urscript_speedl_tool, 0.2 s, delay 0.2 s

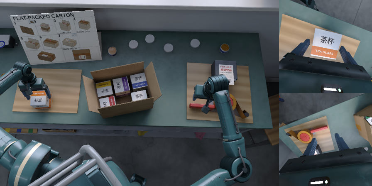R 281 1007 293, -1 100 2, -99 -1 12, 60. L -532 1181 357, 2 93 -36, -100 -1 -6, 100. Base. Camera 1265, 0 95 30, 100 0 0

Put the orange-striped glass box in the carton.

speedl(in_tool([0.000, 0.000, 0.000, 0.00, 0.00, 0.00]), a=5) # right
rq_move(115) # right
speedl(in_tool([-0.001, 0.000, 0.001, -0.02, 0.00, 0.04]), a=5) # left
rq_move(31) # left
set_base([0.000, 0.000, 0.00])
